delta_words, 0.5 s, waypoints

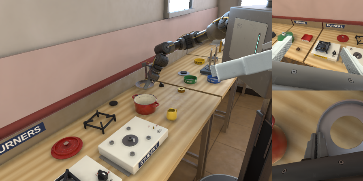R 34 546 1126, -50 87 -2, -3 1 100, 3. L 125 106 264, -93 31 20, 31 34 89, 110. Camera 1464, -3 45 89, 100 6 0

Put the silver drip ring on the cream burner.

R left 20 up 63 near 195 ccw 13 close 3 L down 1 near 1 tipaway 0
